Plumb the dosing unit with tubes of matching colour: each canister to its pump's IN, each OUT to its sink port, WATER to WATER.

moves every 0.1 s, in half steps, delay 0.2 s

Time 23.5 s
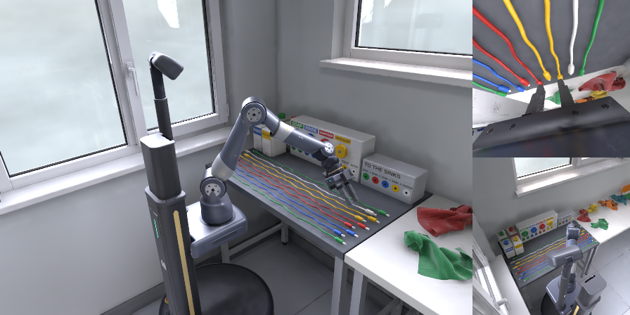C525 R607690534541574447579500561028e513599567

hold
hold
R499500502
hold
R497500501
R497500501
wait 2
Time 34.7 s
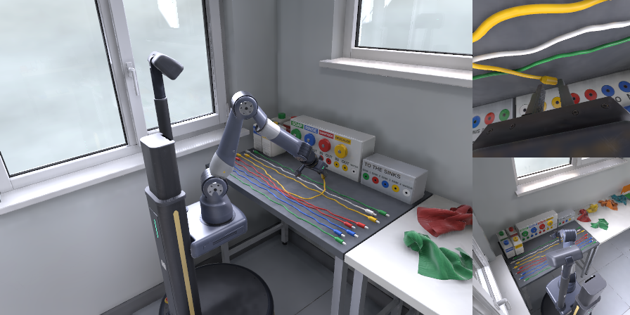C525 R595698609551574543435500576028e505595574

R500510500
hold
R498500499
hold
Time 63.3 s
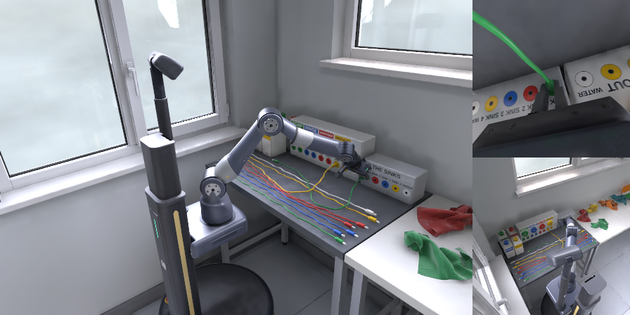C525 R637693587554575539441500581014e529611567

hold
R496498498
hold
R496496498
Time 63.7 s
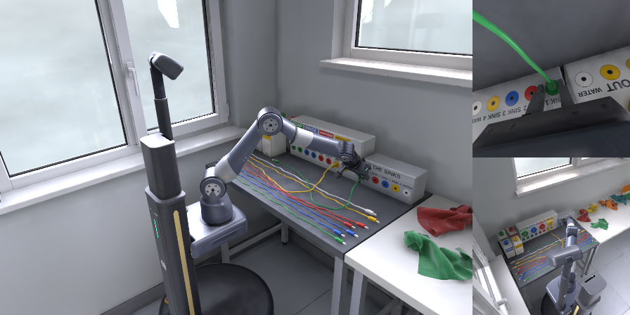C525 R636692586553576538441500581028e528610566

R491488496
R484478491
R477464483500502500500
R472460474500508504500
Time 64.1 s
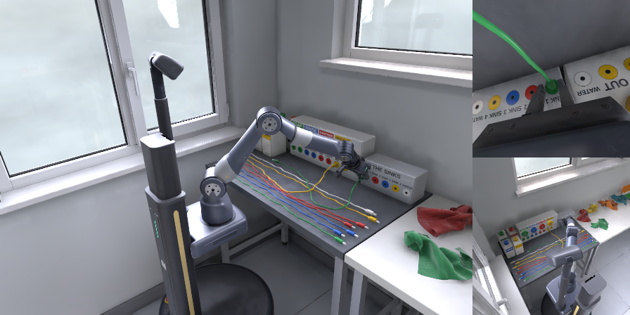C525 R635691586553576538441500581028e528610566

R473470468500518513500
R478488466499526522500
R483500461497534525500
R485506460495540526500
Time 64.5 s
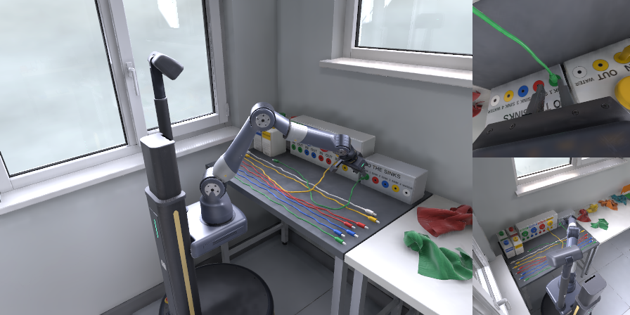C525 R629684580551579533449496586028e522605565

R485510460494544523500
R485510460493544521500
R485508460492546516500
R487508461490548513500
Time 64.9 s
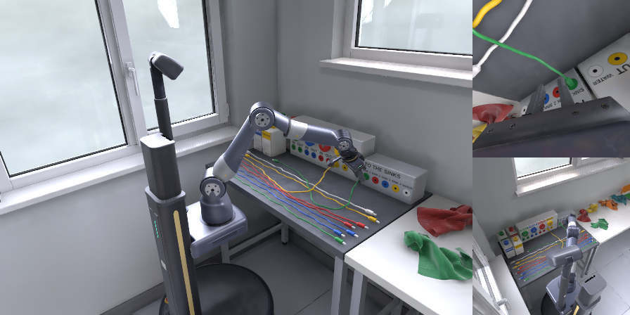C525 R626686571544589516479493597028e521604566

R487508461490548508500
R488506459489548504500
R486504458487548499500
R486506458486548496500
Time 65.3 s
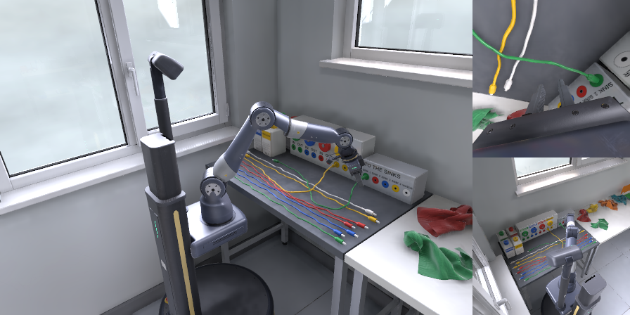C525 R624688563538592495514500599028e521605567

R488506459486548491500
R488504459488548488500
R488502459489546482500
R488502459488544479500
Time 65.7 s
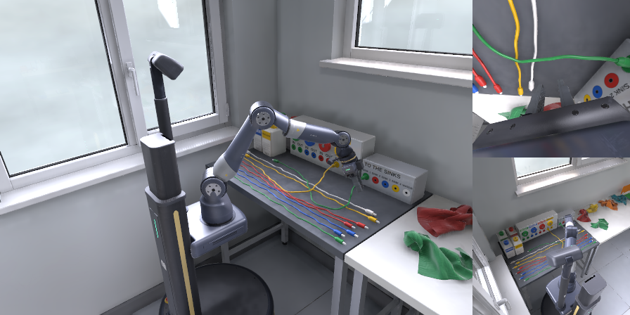C525 R621689554537589472548508587028e521605569

R490502460487540476500
R492502465489534475500
R492500474493526481500
R494500484497516488500
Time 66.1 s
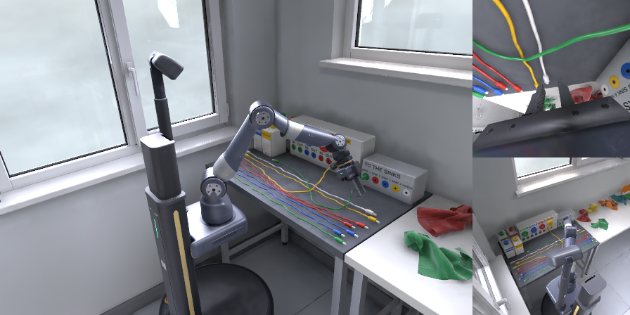C525 R619690545539579453573505568028e521604570

R497500492496508494500
R498500495497504497500
hold
hold
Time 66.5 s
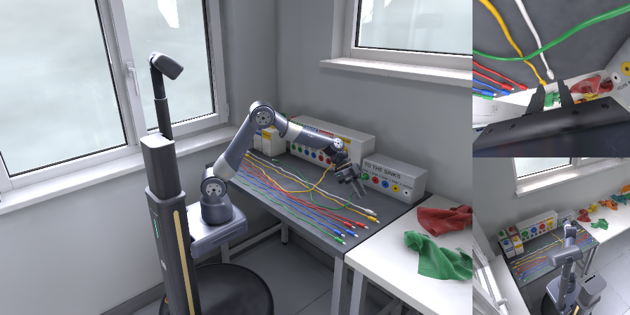C525 R619690542540574446580500560028e521604571

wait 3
R503504493
R510514483500502500500
R520526470
R528534462
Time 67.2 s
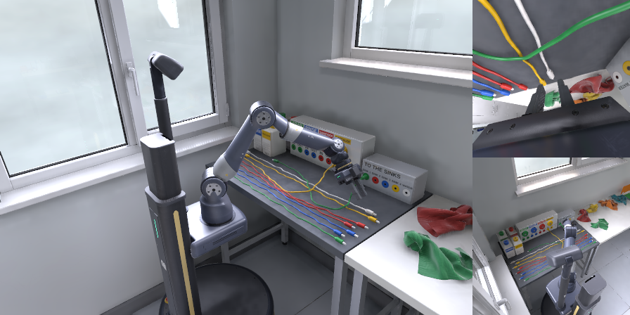C525 R619691541540574446580500560028e521605570

R526536463
R517532473
R509526486
R503520495
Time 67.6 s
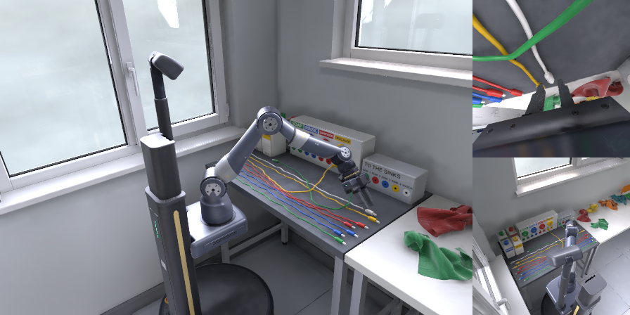C525 R625698534539574446581500559028e528610567

R501514498
R501508498
hold
R497500501500502500500
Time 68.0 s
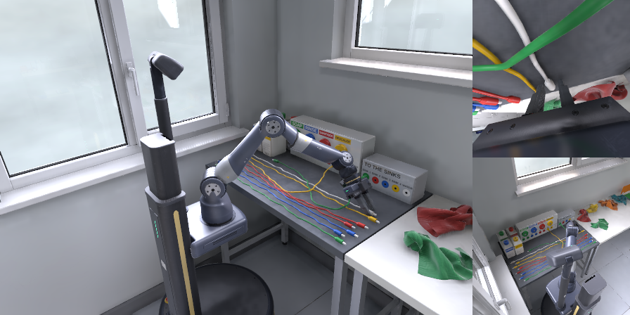C525 R626702533540574446581500559028e531613566

hold
hold
R498498499500500500472
hold
